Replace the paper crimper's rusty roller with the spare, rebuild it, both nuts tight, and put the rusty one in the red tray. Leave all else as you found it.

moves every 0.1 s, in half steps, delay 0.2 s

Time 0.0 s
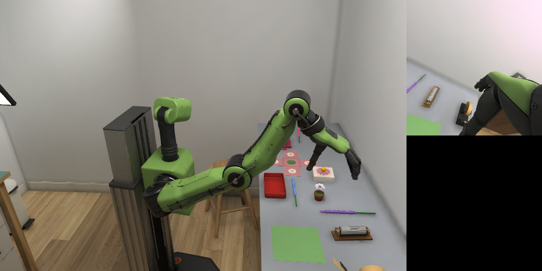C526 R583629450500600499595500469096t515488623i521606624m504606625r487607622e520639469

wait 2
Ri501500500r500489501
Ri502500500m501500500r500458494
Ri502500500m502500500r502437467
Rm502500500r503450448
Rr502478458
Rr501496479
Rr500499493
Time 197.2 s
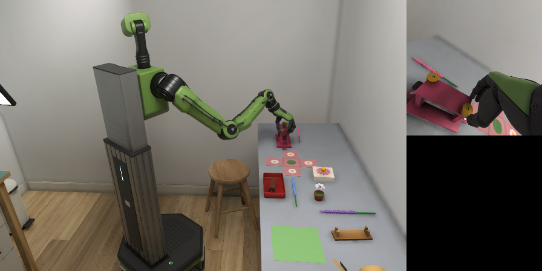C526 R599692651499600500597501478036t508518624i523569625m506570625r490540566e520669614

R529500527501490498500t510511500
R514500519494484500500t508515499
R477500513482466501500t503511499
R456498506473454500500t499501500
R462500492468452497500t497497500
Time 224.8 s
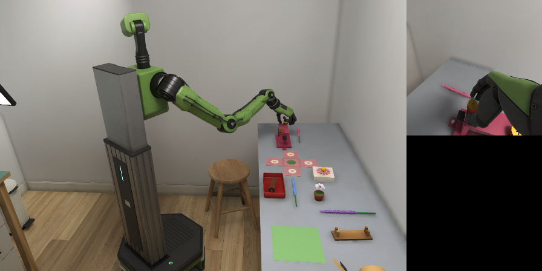C526 R606692677508595529597500474039t515520625i524574625m506574625r490540566e520667628

hold
R498474501t500492500i500508500m500508500
R495450497498502501500t500488500i500512500m500512500
R484438488494500500500i500510500m500510500
R467444478488496501500
R446452464480492504500
R428456452474488505500
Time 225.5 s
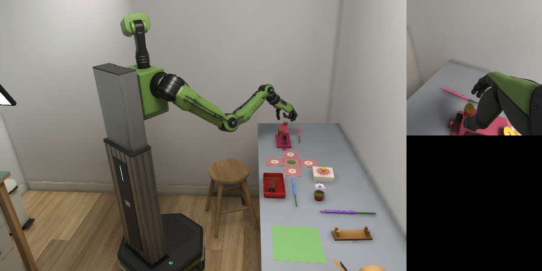C526 R604683675508596527597500474061t514509625i524585625m506585625r490540566e521666627

R420458446473486506500
R417458445472486504500
R428464452476486503500
R443472462480488504500
R469484478
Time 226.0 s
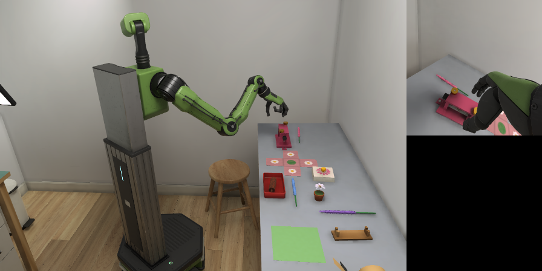C526 R585672662503600506599498485062t515508625i524585625m506585625r490540566e520670618

hold
hold
R501500502
hold
hold
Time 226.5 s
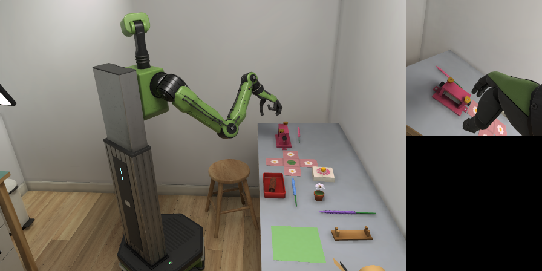C526 R580669658502600500599498488062t515508625i524585625m506585625r490540566e520670617

hold
hold
hold
hold
hold
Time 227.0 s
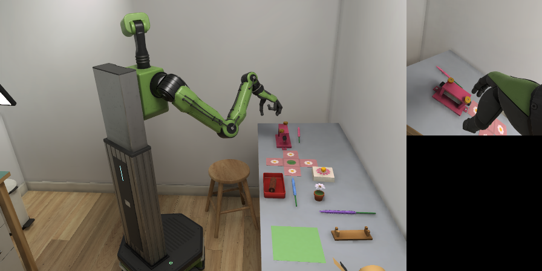C526 R580669658502600500599498489062t515508625i524585625m506585625r490540566e520670617

hold
hold
hold
hold
hold
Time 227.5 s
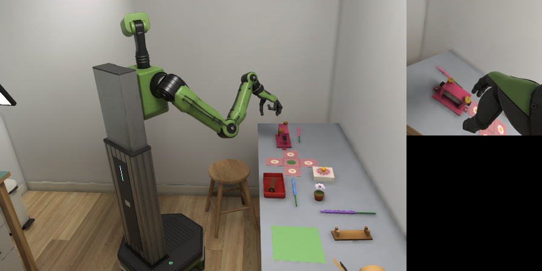C526 R580669658502600500599498489062t515508625i524585625m506585625r490540566e520670617

done
